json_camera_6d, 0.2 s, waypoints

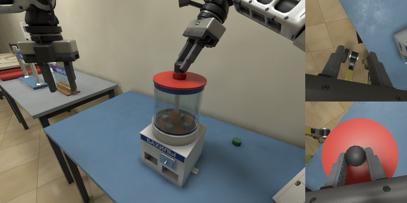R 84 -106 404, -49 82 31, -22 -46 86, 33. L -253 -42 398, 0 88 47, 98 -9 16, 42. Base. Head -4 28. Camera 482, 0 -88 -47
{"right": {"position": [0.084, -0.106, 0.404], "rotation": [-0.844, -0.354, -0.403, -0.220, -0.457, 0.862], "gripper": 0.033}, "left": {"position": [-0.253, -0.042, 0.398], "rotation": [-0.180, -0.461, 0.869, 0.984, -0.085, 0.159], "gripper": 0.042}, "base": [0.000, 0.000, 0.000], "head": [-0.069, 0.488]}

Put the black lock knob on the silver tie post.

{"right": {"position": [0.084, -0.105, 0.405], "rotation": [-0.844, -0.355, -0.403, -0.220, -0.456, 0.862], "gripper": 0.048}, "left": {"position": [-0.253, -0.042, 0.398], "rotation": [-0.180, -0.461, 0.869, 0.984, -0.085, 0.159], "gripper": 0.042}, "base": [0.000, 0.000, 0.000], "head": [-0.069, 0.488]}
